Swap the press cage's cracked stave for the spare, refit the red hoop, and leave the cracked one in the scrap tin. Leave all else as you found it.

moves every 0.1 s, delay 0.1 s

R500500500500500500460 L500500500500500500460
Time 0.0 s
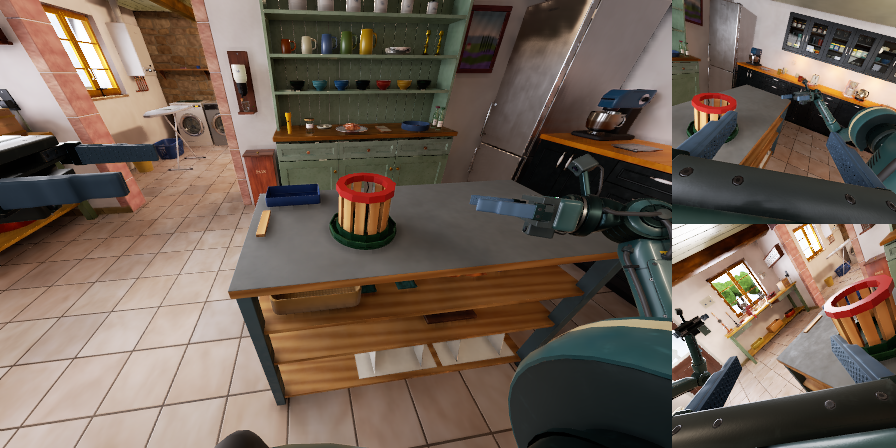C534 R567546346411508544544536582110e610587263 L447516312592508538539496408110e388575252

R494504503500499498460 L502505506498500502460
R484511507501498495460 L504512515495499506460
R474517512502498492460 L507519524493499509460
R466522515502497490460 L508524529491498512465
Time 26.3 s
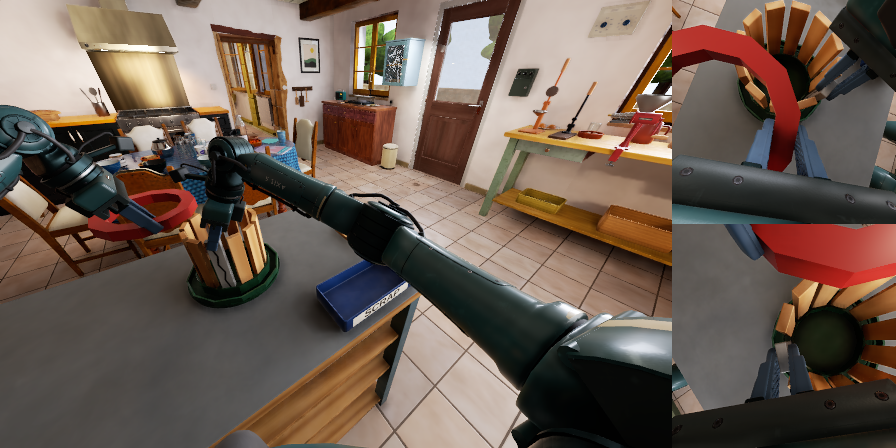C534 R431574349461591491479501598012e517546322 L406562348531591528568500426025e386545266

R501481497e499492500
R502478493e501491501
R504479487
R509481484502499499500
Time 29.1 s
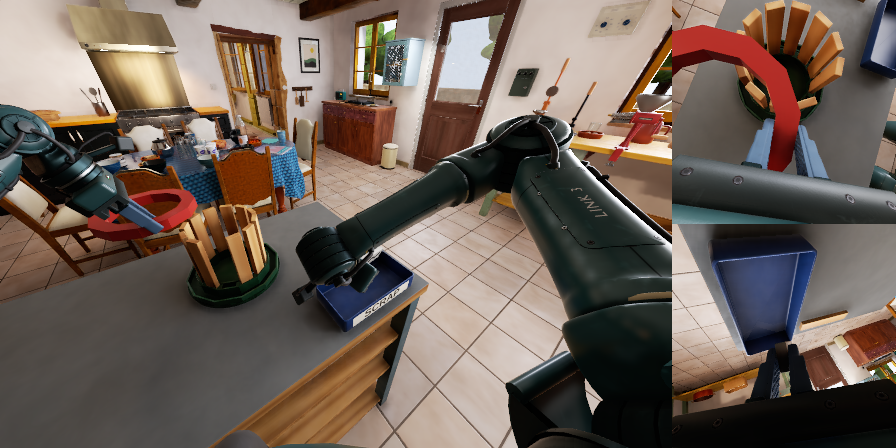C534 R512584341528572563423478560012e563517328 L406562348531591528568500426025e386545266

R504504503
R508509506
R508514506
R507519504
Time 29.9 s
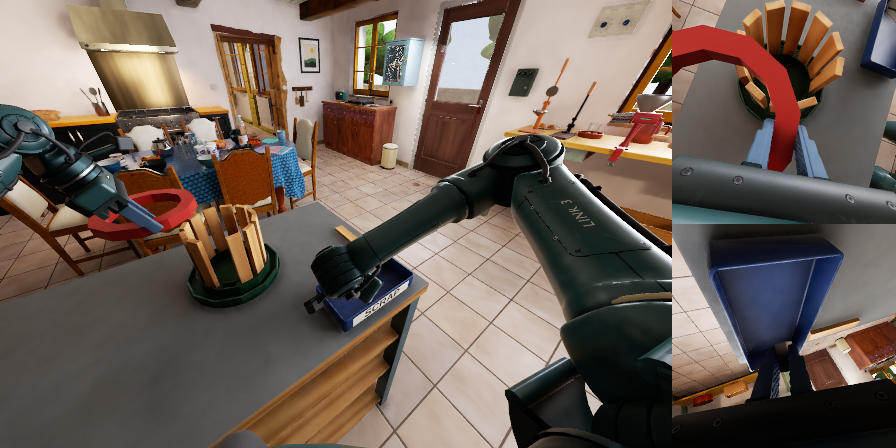C534 R515597344526574562423477560012e566525329 L406562348531591528568500426025e386545266

R495516497491497506500
R494516497489497509500
R493517496488497510500
R493517496487496510500
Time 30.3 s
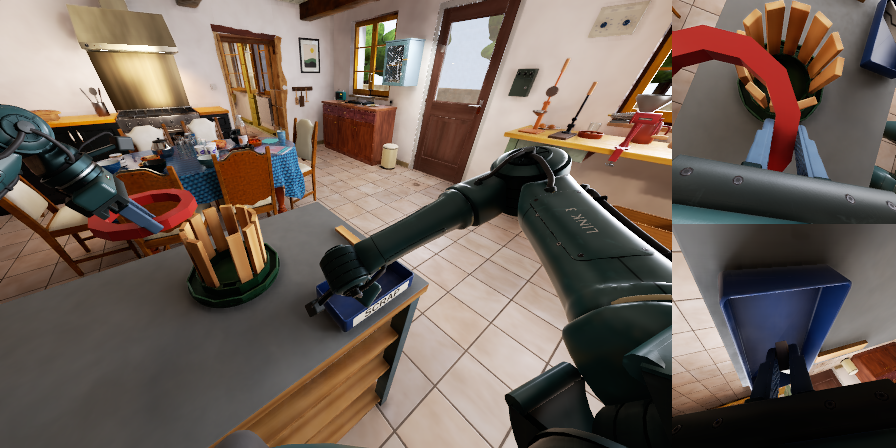C534 R512604342514585551423477560013e572528328 L406562348531591528568500426025e386545266

R493516497486496510500
R493516497486496511500
R494514498488497510500
R496511499490497508500
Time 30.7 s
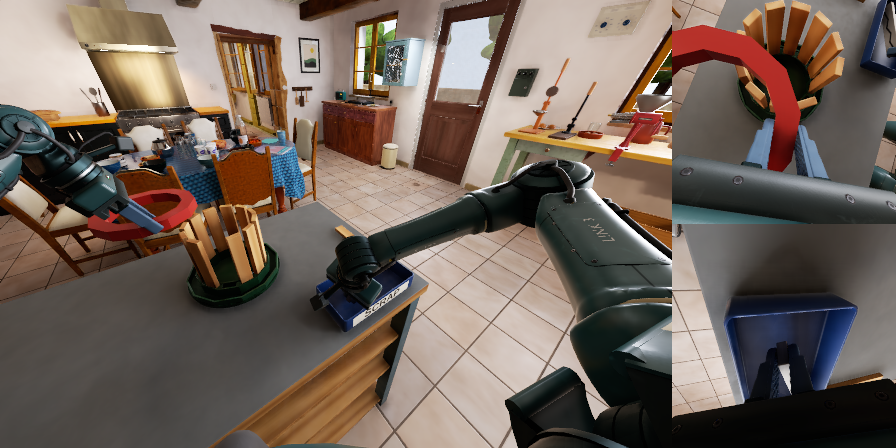C534 R509611341498594534423477560013e580532325 L406562348531591528568500426025e386545266

R497508499493498506500
R498505500496499504511
R499503500
R500501500499500501500
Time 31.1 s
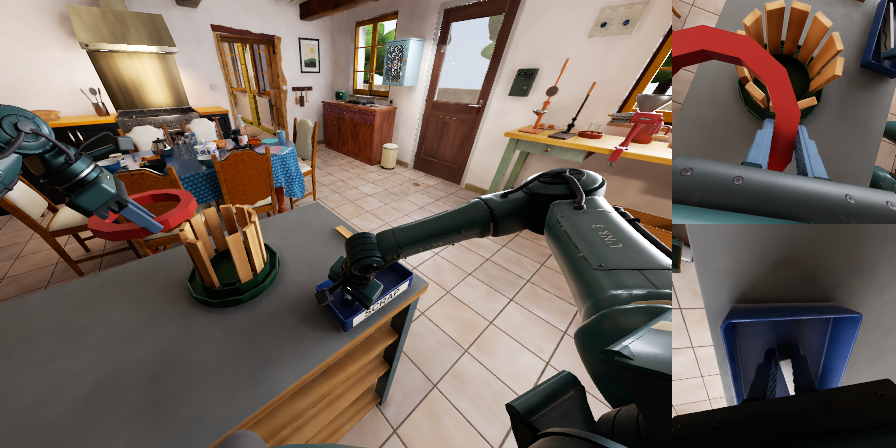C534 R508614341492596527423477560024e583534324 L406562348531591528568500426025e386545266

hold
hold
hold
R500492499e499492500
R501483498e502488498
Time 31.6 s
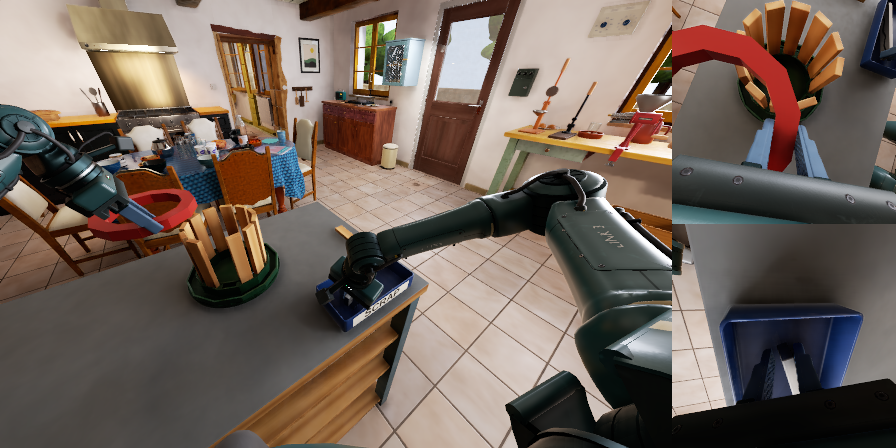C534 R508614341492596526424477560024e583533324 L406562348531591528568500426025e386545266

R501475497
R502470498500499499532
R501467503501496499500
R503470507501494499500
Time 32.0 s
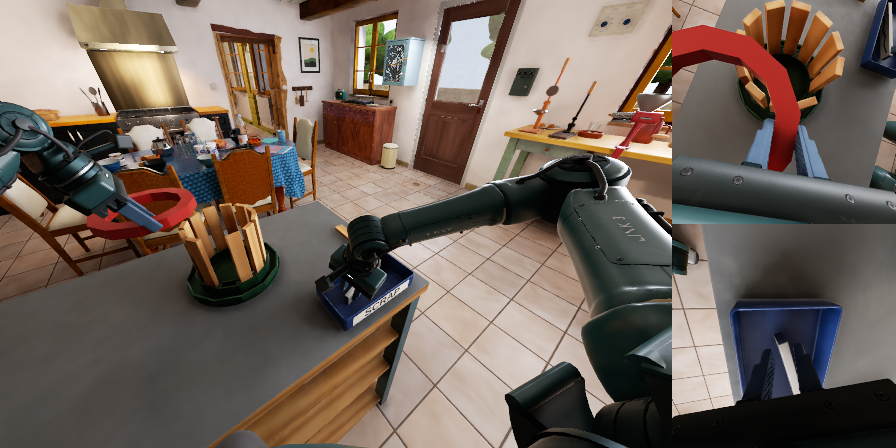C534 R508601341492596526423477559033e586527322 L406561348531591528568500426025e386545266

R505476515502490499500
R506482521503486499500
R506487525504484498500
R506491527505482498500
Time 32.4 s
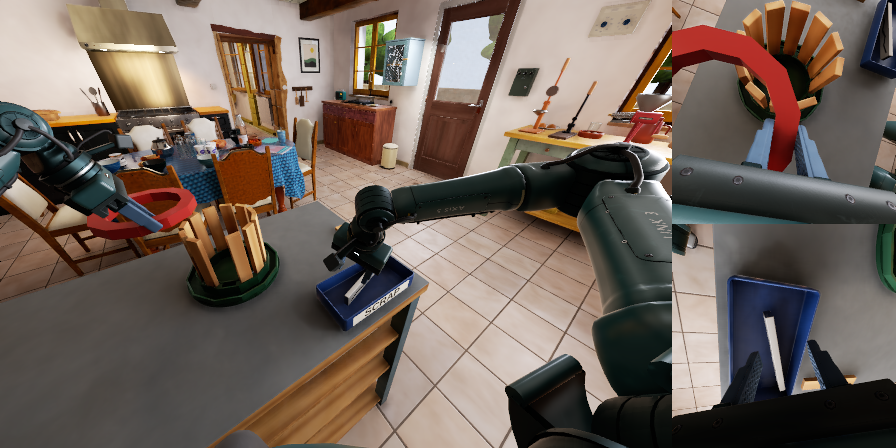C534 R511591348489595528413477544056e590524320 L406561348531591528568500426025e386545266

R507494528506482497500
R508496528506482497500e505498497
R507497528506482497500
R507498528506482497500
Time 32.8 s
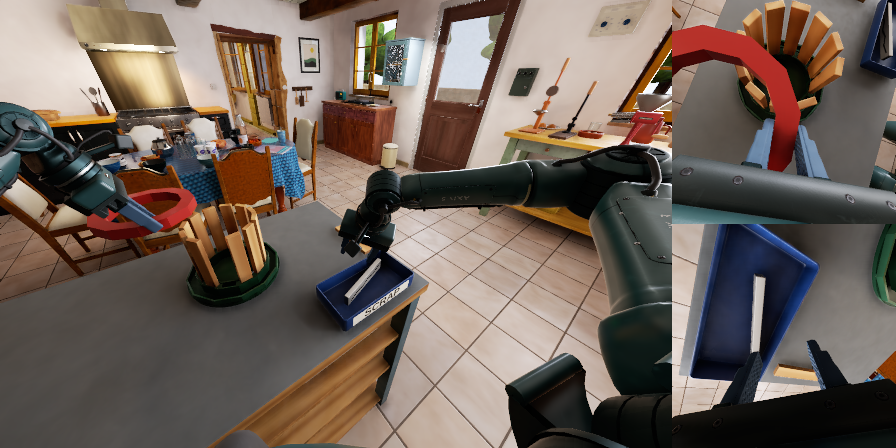C534 R514590360484593532404478517056e593525318 L406562348531591528568500426025e386545266

R508501527506482497500
R507502527506482497500
R507503528506483496500
R507504528507483496500
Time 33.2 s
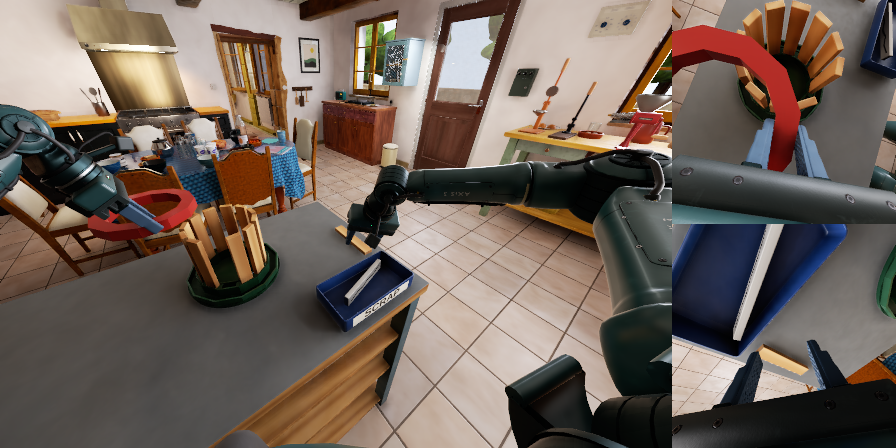C534 R517590372480591535402483489056e593527318 L406562348531591528568500426025e386545266

R507507527507482497500
R508509527507483496500
R507510528508483496500
R506512527508483496500
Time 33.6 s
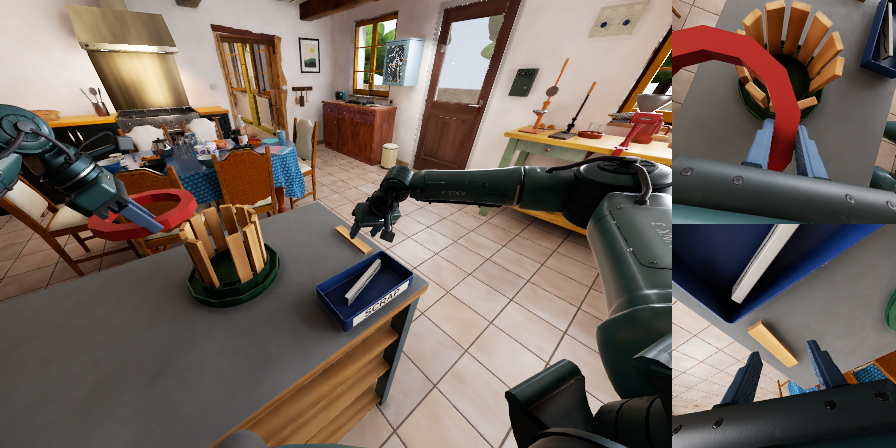C534 R520594385476589538408491462056e592530319 L406562348531591528568500426025e386545266

R506515524507486497500
R504518519505489497500
R501520513504493498500e492507505
R500519509502497499500e492506505
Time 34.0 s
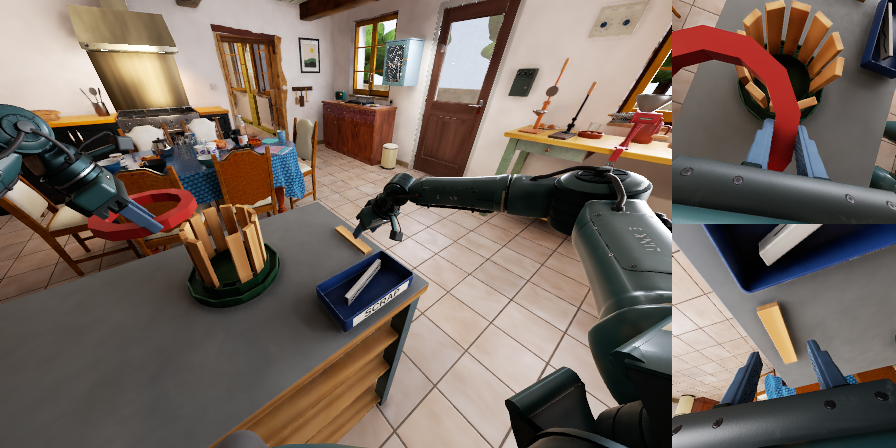C534 R522601394472587540417499444056e589534321 L406562348531591528568500426025e386545266

R500515505501499500500e495506503
R499510502e497502501
R500505500e498500501
Re499501501
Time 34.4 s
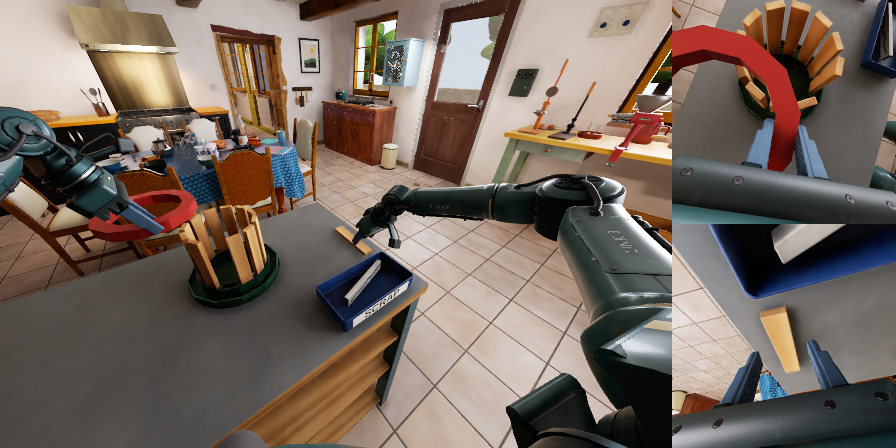C534 R522607396471587541418500443056e587535322 L406562348531591528568500426025e386546266

hold
hold
R501504500
R501509500500500500490
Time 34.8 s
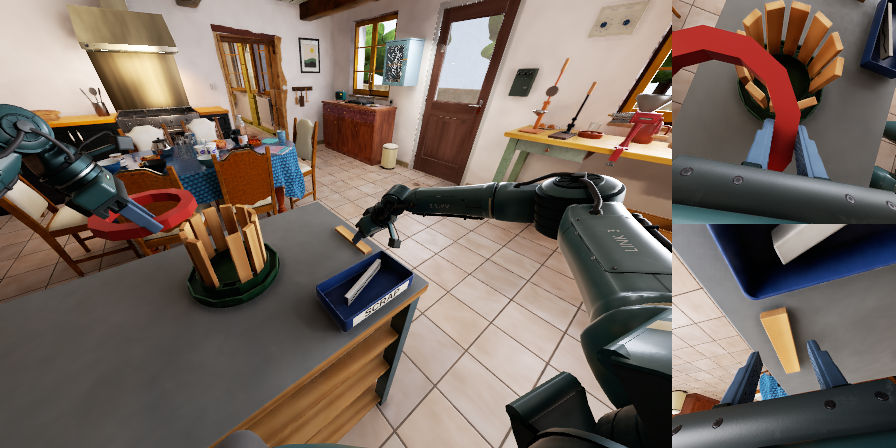C534 R522607396471587541418500443056e587535322 L406562348531591528568500426025e386545266

R501513500500501499500
R501514500
R501512500
R501509499
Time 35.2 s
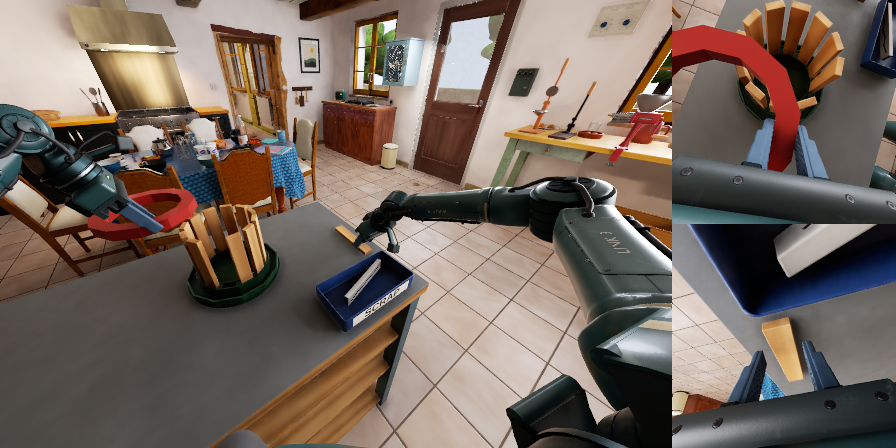C534 R522612396472587541417500444046e586538323 L406562348531591528568500426025e386545266

R500506500
R500504500
hold
hold
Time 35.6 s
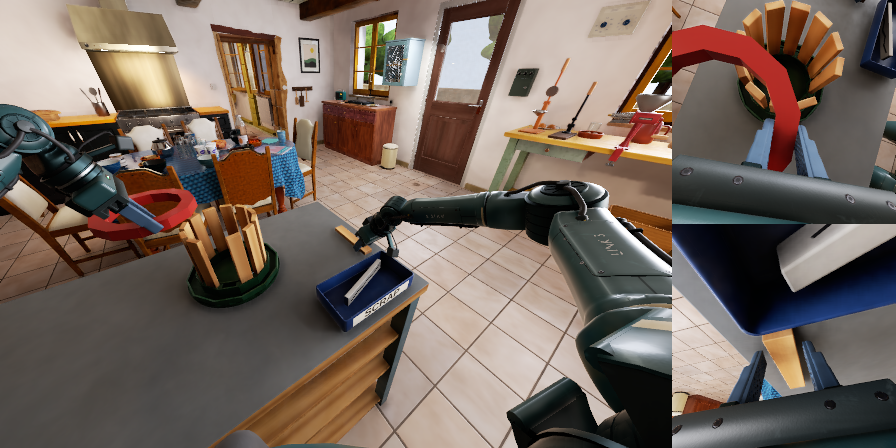C534 R522615396472587541417500444046e586538323 L406562348531591528568500426025e386545266

R500500500500500500460
R500500500500500500460
R500500500500500500460
R500499500500500500464
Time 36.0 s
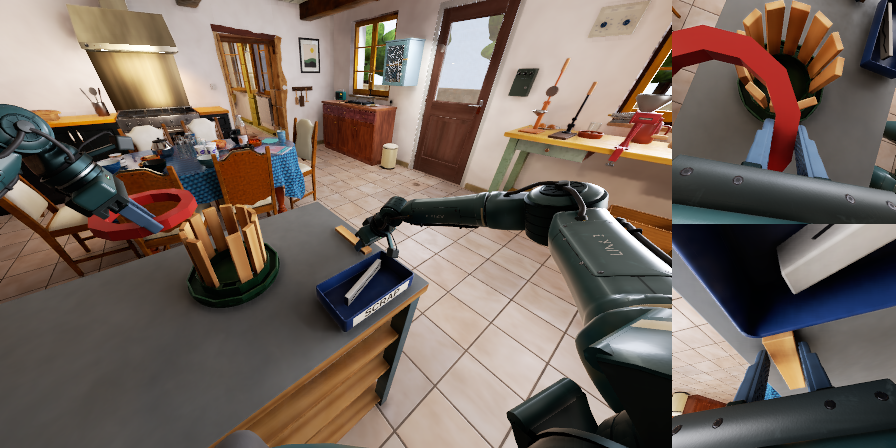C534 R522615396472587541417500444031e586538323 L406562348531591528568500426025e386545266

hold
hold
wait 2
R501492499
R500484499
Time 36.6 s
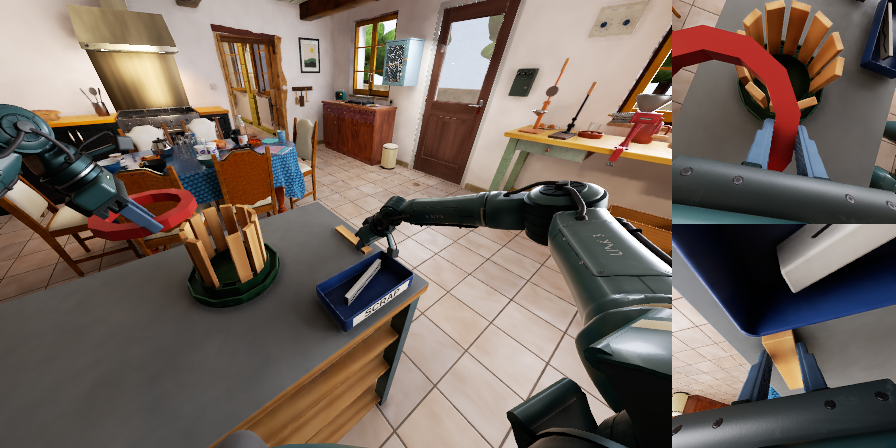C534 R522615396473587541417501444031e586538323 L406562348531591528568500426025e386545266

R499478499500501501500
R498475498500502502500
R495476496499506503500
R492479494499509504500
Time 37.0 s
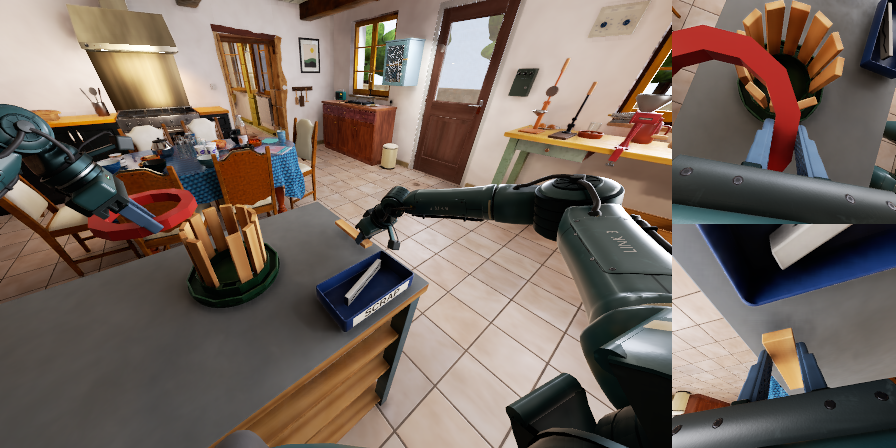C534 R522605396472586542416499446031e588534322 L406562348531591528568500426025e386545266

R488483491498512506500
R485486489498514508500
R484487489498516508500
R484488488498516508500
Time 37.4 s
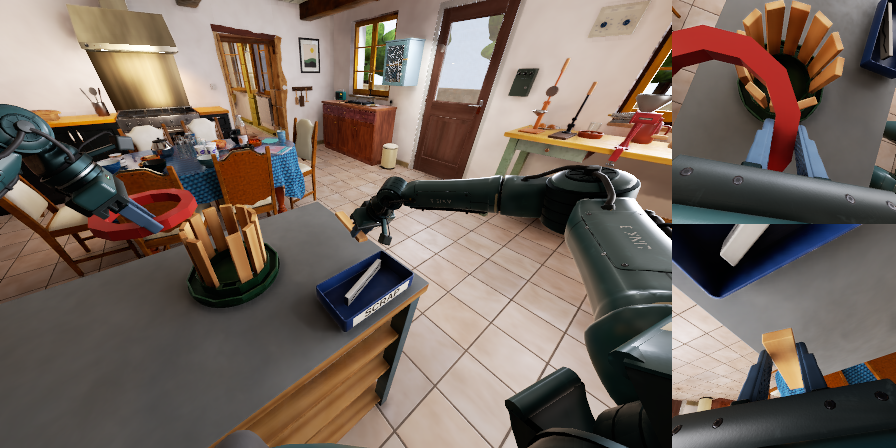C534 R516598392472585545408489463031e588532322 L406562348531591528568500426025e386545266

R484489488498516509500e497493501
R484489488498516510500
R484489488497516510500
R484489488497516509500
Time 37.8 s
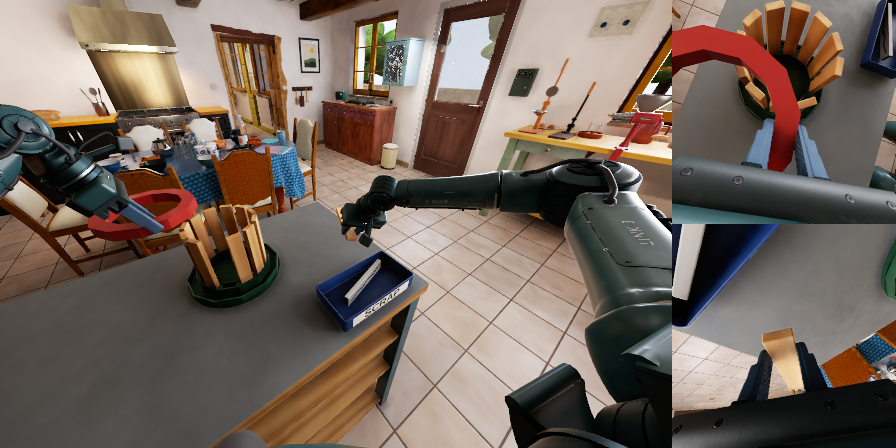C534 R509593387473583549404476487031e587530322 L406562348531591528568500426025e386545266

R483489488498516509500
R483490487498516510500
R484490488498516510500
R484490488498515510500
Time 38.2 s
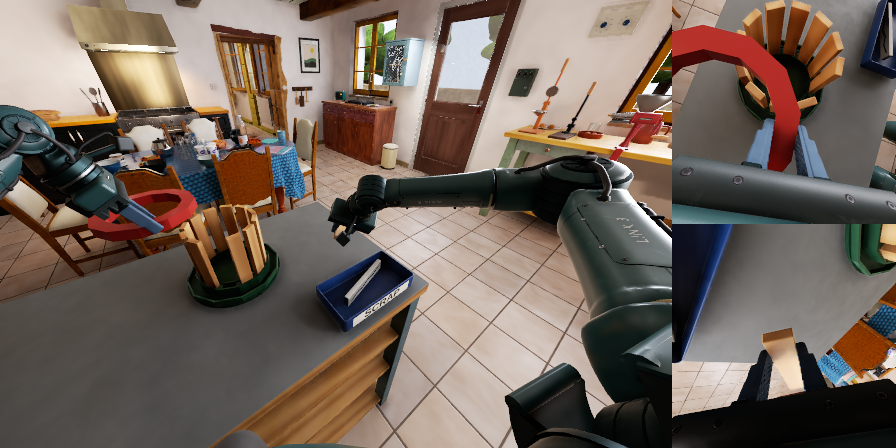C534 R502589381473580553408462512031e584529324 L406562348531591528568500426025e386545266

R484491488498515511500
R484491488498515511500
R484491488498515511500
R484491488498515511500
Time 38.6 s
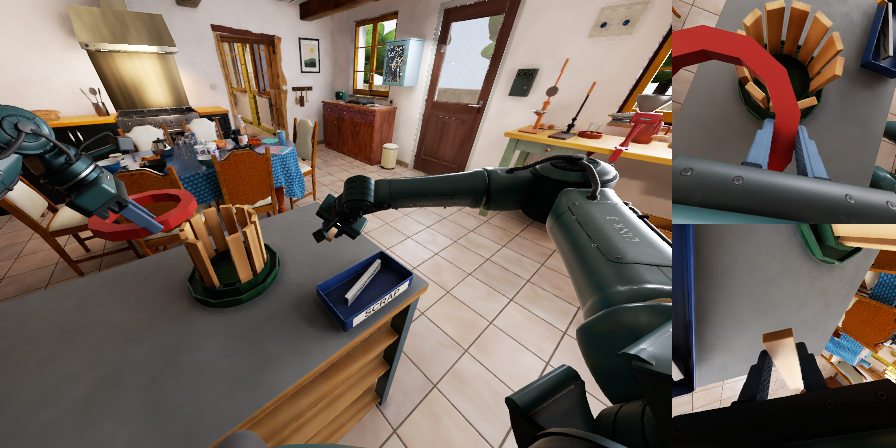C534 R494584376474578557421449533031e580530325 L406562348531591528568500426025e386545266

R484491488498515511500
R484491488498515511500
R484492488498515511500e487497504
R484493488498515511500e486497504
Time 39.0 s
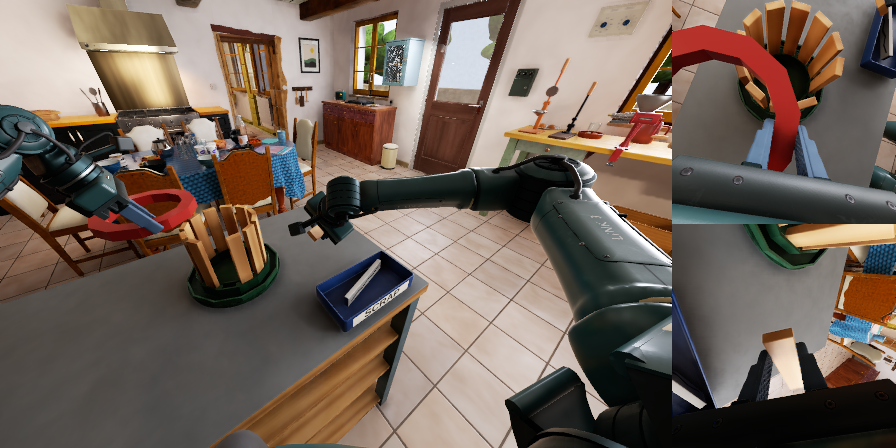C534 R487581371474575561440438551031e575530327 L406562348531591528568500426025e386546266

R484492488499514512500e486501504
R484492488499514512500e486502504
R484492488498514512500e485503504
R484493487498514512500
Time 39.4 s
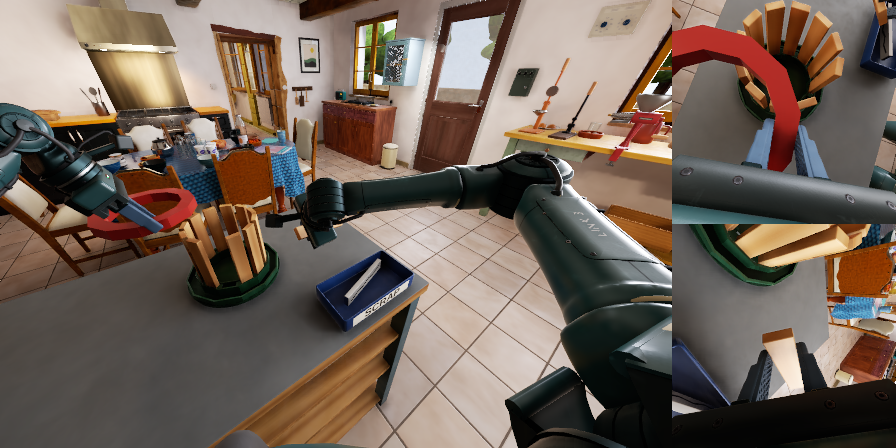C534 R480577366475572565464431563031e568530329 L406562348531591528568500426025e386545266

R484493488498514512500
R484493488499514512500
R484494488499514513500
R484494488499513513500
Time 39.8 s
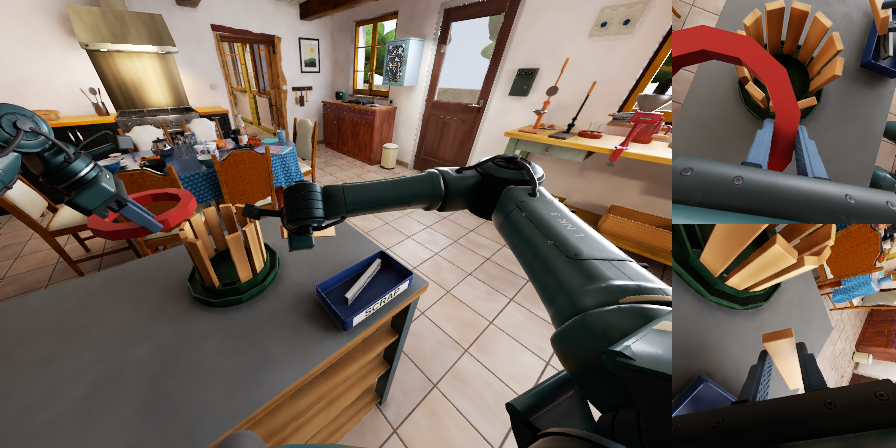C534 R473574361476569569492428569031e560532331 L406562348531591528568500426025e386545266

R484493488499513513500
R484494488498513513500
R484495488498513513500
R484494488499513513500
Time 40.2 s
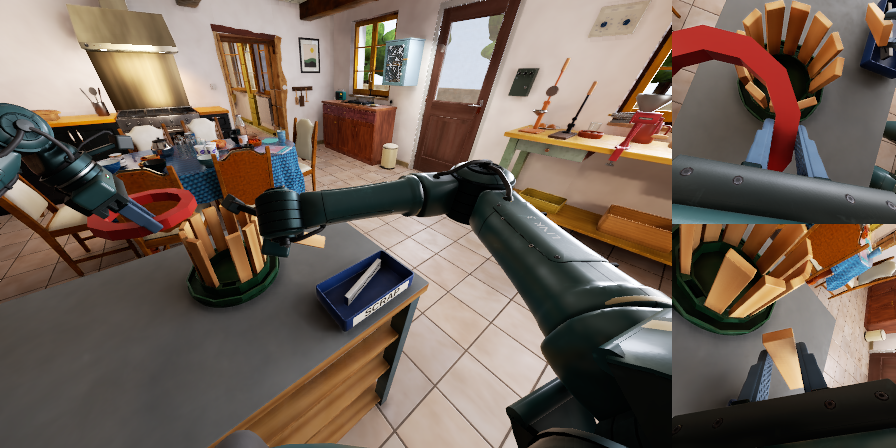C534 R466571356477566572520431570031e551534331 L406562348531591528568500426025e386545266

R484494488499513513500
R485495488499512514500
R485495488499512514500
R484496488499512514500e478499497
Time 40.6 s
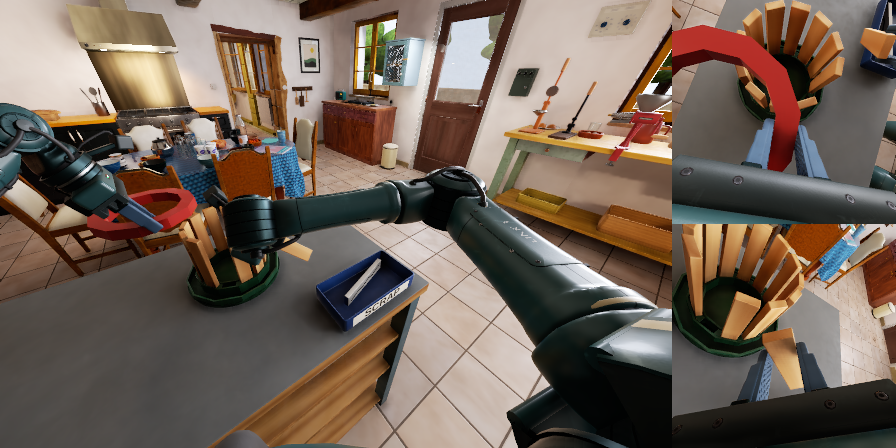C534 R459569350478562575547439564031e542537331 L406562348531591528568500426025e386545266

R483496488499512514500e478489496 Le499499499
R484496488499512514500e477486495
R484496487499512514500e479489495
R484496488499512515500e480486494
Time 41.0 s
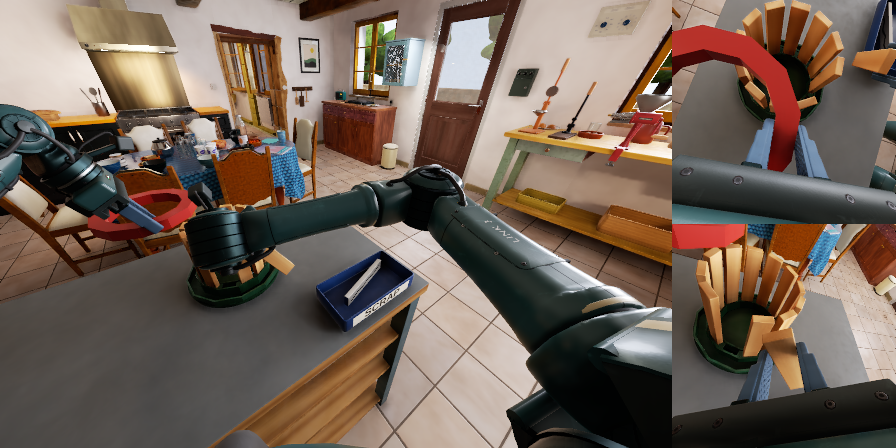C534 R451568345479559578569453554031e532533329 L406562348531591528568500426025e386545266

R485496488499511515500e478485492
R485496488499511515500e479483491
R484497487499511515500e477488490
R484498488499511515500e479490490
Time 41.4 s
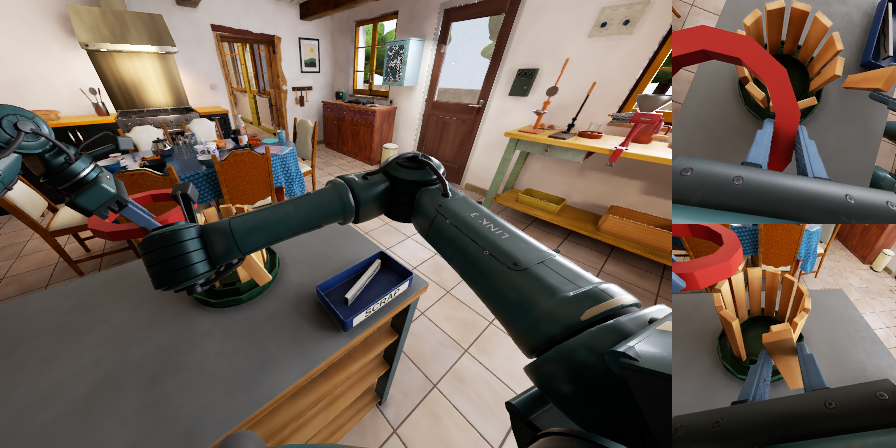C534 R444566340480555581587471541031e523527325 L406562348531591528568500426025e386545266

R484498488499510515500e479491489
R485498490499510514500e481491489
R486500496499508512500e483494490
R488503502500506510500e489500494
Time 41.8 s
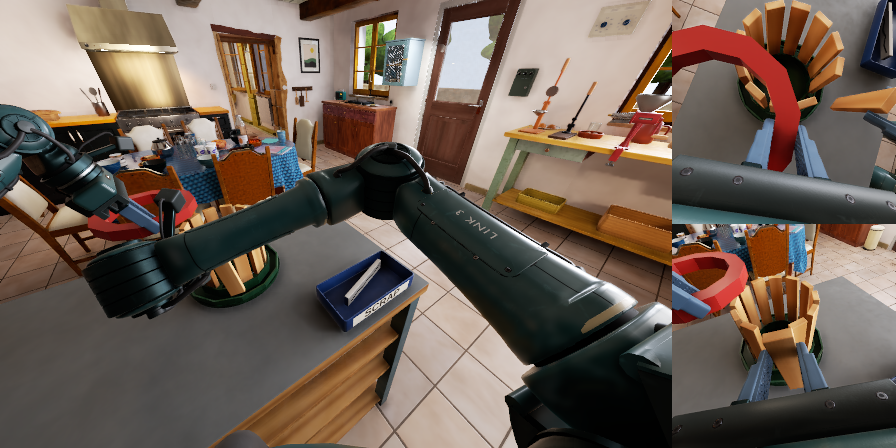C534 R437566336481552583596492527031e515523320 L406562348531591528568500426025e386545266

R492506509500504506500
R494507512500502503500
R496505512
R498503508
